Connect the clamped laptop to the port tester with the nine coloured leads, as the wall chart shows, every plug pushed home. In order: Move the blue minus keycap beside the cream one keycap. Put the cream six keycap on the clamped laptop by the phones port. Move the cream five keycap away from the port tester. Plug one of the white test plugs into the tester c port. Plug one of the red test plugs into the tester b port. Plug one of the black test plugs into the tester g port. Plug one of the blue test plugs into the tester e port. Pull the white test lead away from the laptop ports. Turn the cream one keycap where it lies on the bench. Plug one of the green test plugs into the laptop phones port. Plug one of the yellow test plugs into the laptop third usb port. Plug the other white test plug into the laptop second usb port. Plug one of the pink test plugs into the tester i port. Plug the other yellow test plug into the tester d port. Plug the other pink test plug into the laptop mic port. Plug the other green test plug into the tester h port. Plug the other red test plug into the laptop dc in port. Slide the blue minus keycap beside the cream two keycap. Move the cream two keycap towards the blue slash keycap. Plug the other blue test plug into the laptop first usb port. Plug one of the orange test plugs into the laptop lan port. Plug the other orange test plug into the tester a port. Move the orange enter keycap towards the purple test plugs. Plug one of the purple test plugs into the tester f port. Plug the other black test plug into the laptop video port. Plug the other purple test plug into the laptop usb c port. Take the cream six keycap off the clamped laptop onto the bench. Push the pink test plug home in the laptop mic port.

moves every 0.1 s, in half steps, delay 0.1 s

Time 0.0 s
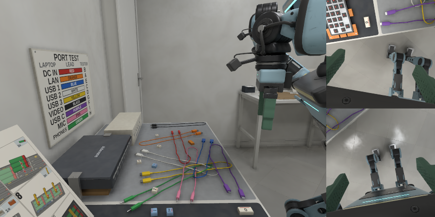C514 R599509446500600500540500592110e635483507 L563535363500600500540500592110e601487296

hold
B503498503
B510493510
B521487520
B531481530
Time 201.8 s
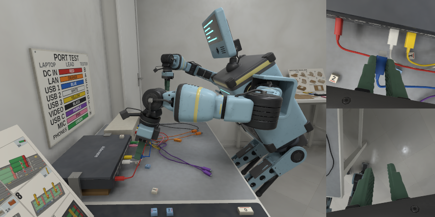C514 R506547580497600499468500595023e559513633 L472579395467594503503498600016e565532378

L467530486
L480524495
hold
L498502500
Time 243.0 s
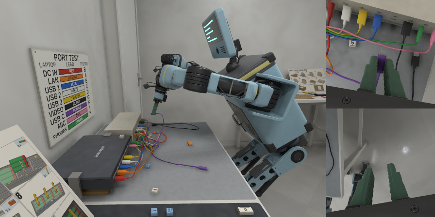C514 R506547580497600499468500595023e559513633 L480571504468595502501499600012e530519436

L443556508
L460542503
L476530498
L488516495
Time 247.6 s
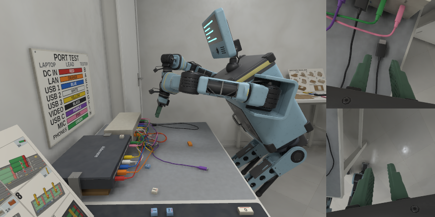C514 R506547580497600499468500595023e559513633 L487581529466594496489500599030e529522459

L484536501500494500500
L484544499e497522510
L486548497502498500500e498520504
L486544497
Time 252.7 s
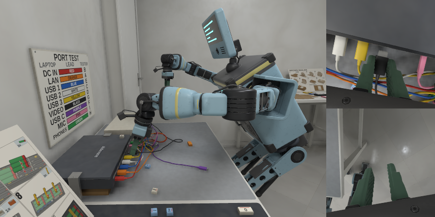C514 R506547580497600499468500595023e559513633 L466584418466594501500499600019e555529387

L492502501
L490500499
L488500499
L488500499
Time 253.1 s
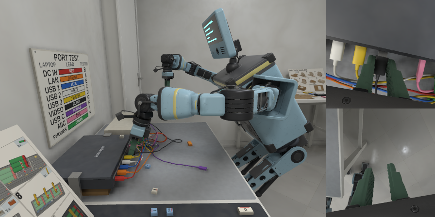C514 R506547580497600499468500595023e559513633 L465585418466594501501499600019e553530388

L486500501
L482500501
L480500501
L480500501
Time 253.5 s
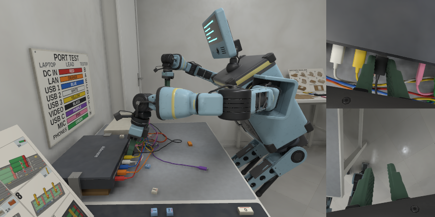C514 R506547580497600499468500595023e559513633 L463585418467595501501499600019e552530390

L486500501
hold
hold
L492500501
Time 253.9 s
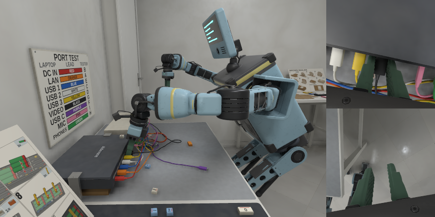C514 R506547580497600499468500595023e559513633 L463585418468595501501499600019e552530390

L498500500502500504510
L498500502502500504507
L500502502500500502500
hold
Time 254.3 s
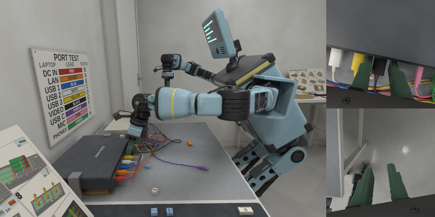C514 R506547580497600499468500595023e559513633 L462584418466594501501499600026e552530389

hold
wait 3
L500500498
hold
hold
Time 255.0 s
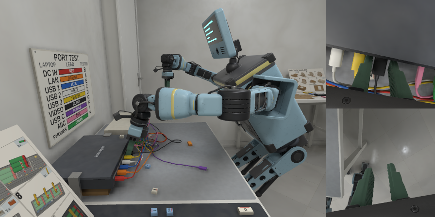C514 R506547580497600499468500595023e559513633 L463585418466594501501499600026e553530389

hold
L500484500
L502470500
L508470501500502500500
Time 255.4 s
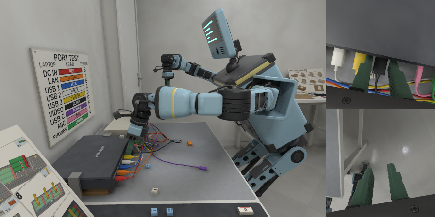C514 R506547580497600499468500595023e559513633 L463581418466594501501499600026e553529389

L518482499500508500500
L528490500500530500500e526494476
L536492500500554500500e532498472
L540494499500566498500
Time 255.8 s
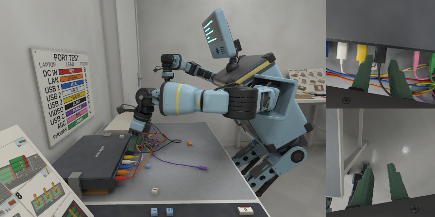C514 R506547580497600499468500595023e559513633 L468578418467594509523499597026e558528384

L540498499500568498500
L540502499500568500500
L542502497500568500497
L542500497500568498500
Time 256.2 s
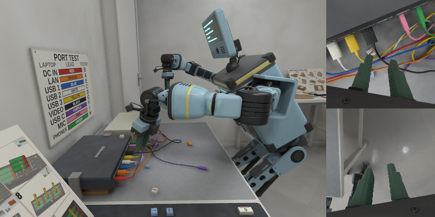C514 R506547580497600499468500595023e559513633 L478578417476594524569500573024e564531380

L542500497500566498500e513500491
L542502497500566500500e511496493
L542502495500568500500
L545502493500568500500
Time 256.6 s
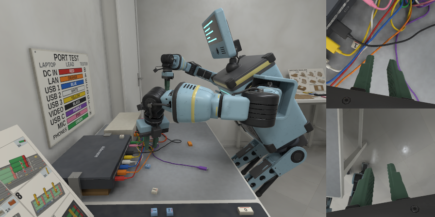C514 R506547580497600499468500595023e559513633 L487578417490594533596500529023e566531378

L545502493500568500500
L543500493500568500500
L543500493500566498500
L543502491500566498500
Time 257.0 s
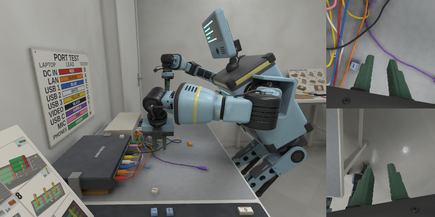C514 R506547580497600499468500595023e559513633 L497578415508594533598500478023e567533377

L543502491500568500500e500496500
L543500491500568500500e500492500
L543500489500568500500
L543502489500566500500
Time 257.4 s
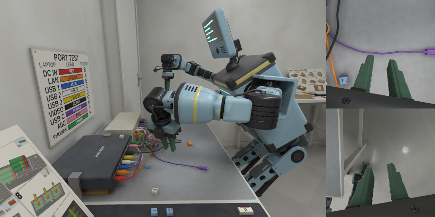C514 R506547580497600499468500595023e559513633 L507579413523594525574500432023e567532377

L543502489500566498500
L541502489500568498500
L539500487500568500500
L539500487500566500500e513496493
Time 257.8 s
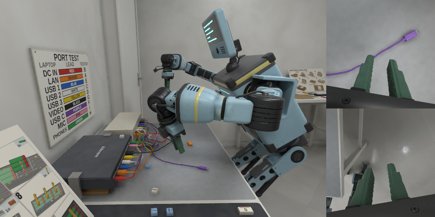C514 R506547580497600499468500595023e559513633 L516579410532594510530500405023e569533376

L539500487500566500500e513492493
L539500487500568500500
L537502487500566498500
L533500490500554498500
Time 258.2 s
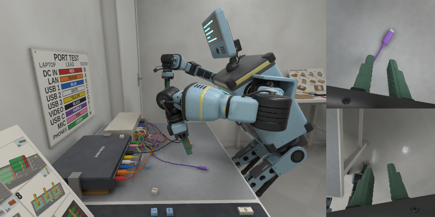C514 R506547580497600499468500595023e559513633 L524579407533594493480500402023e573532374

L529500492500542500500
L524500494500524500500
L518502495
hold
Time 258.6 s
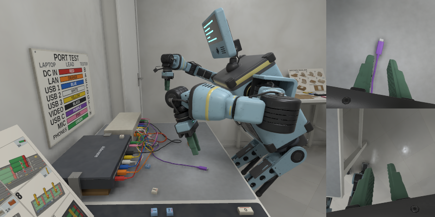C514 R506547580497600499468500595023e559513633 L530579406531594486460500408023e577533372

L502500500
hold
hold
L504512498
L510524497
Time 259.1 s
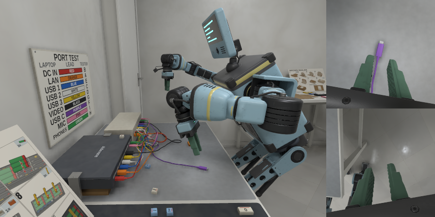C514 R506547580497600499468500595023e559513633 L530580406531594486461500408023e578533372

L514536497
L514544497
L514548495
L512546495
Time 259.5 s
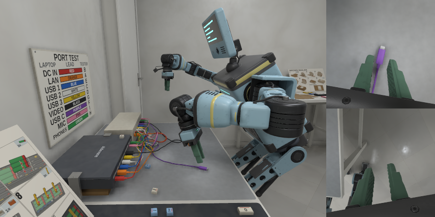C514 R506547580497600499468500595023e559513633 L533589405531594486461500408023e581536370

L508534495
L506518496
L502508500
hold
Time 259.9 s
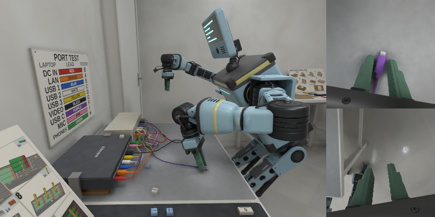C514 R506547580497600499468500595023e559513633 L535594404531594486461500408023e582537370

L500500500
L500500500500502498477
hold
L500500500500500500500
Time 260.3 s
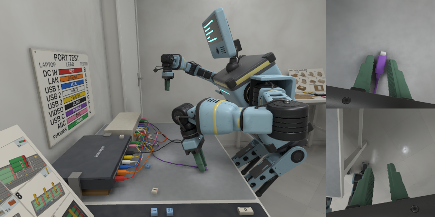C514 R506547580497600499468500595023e559513633 L535595404532594486460500408013e581537370

hold
hold
hold
L500488500
L500476500500498500500
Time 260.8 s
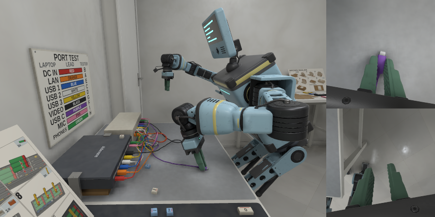C514 R506547580497600499468500595023e559513633 L535594404532594486460500408012e582537370

L500464502500484500500e502486498
L498454504500468500500e500482500
L495450508500452500500
L491450511500438500500
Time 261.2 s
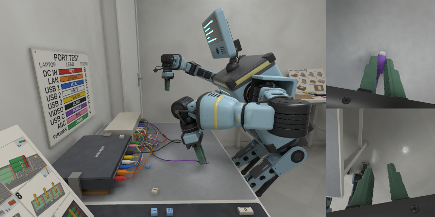C514 R506547580497600499468500595023e559513633 L534586405533594492476500403012e582534370

L485452511500432500500
L479454515500430500500
L475458518500430500500
L471460520500432500500
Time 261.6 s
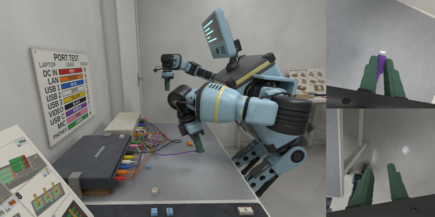C514 R506547580497600499468500595023e559513633 L531575408533594510528500404012e582533370

L467464520500432500500
Re500500500 L463466519500430500500e494486504
L459470519500430500500e494486504
L456474521500430500500e496488504
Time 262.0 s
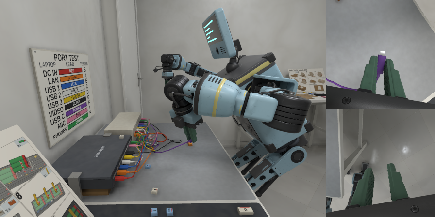C514 R506547580497600499468500595023e559513633 L523567412524594525573500432012e580530371

L454480523500432500500
L450484521498432502500
L448490521498430502500
L446498520500430500500
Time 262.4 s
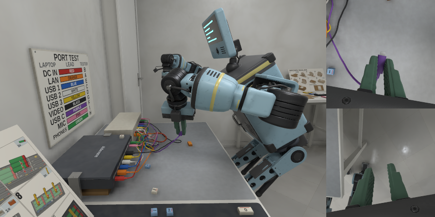C514 R506547580497600499468500595023e559513633 L512563417508594533598500478012e578529372

L447504518500430500500
L447508516500430502500
L449510515500430502500e492494505
L451512515500432502500e487490507
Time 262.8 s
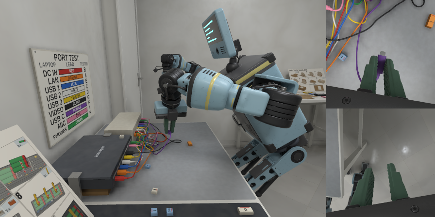C514 R506547580497600499468500595023e559513633 L501564421490594532595500531012e575528373

L449514515500432502500
L449516513500430500500
L451518511500430500500
L451520507500430502500
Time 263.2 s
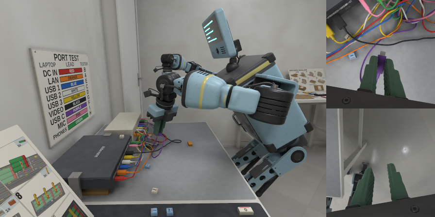C514 R506547580497600499468500595023e559513633 L489567424475594522566500575012e569527376

L454522505500430502500e466494522
L456522505500432500500e466490524
L456524505500440500500e462494527
L458528503500450502500e460500529
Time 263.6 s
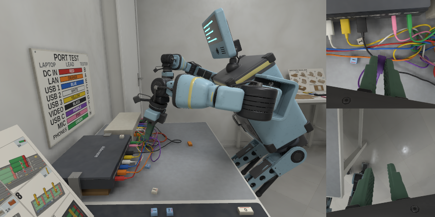C514 R506547580497600499468500595023e559513633 L479572425467594507520500598012e561526382

L460532503500470502500e466506526
L464532504e472508522
L470532504500498500500
L474528502
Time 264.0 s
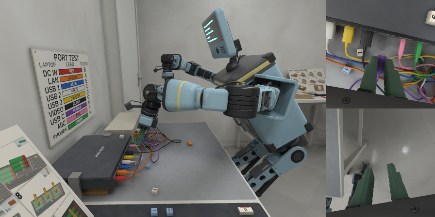C514 R506548580497600499468500595023e559513633 L470579426466594500502500600012e555528387

L482520501
L490514499
L496506502
L500502500
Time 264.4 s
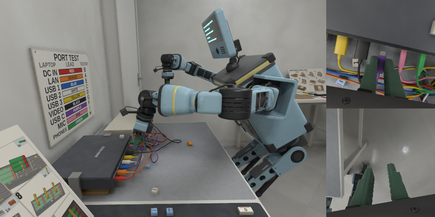C514 R506547580497600499468500595023e559513633 L467583426466594500501500600012e553529389

hold
hold
L500500500
L496502500
L494504502
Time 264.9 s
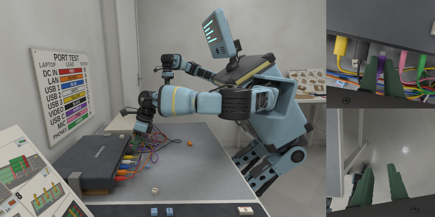C514 R506547580497600499468500595023e559513633 L467584426466594500501500600012e553529389

L494504502502500500500
L492504499
L492502499
L492500501
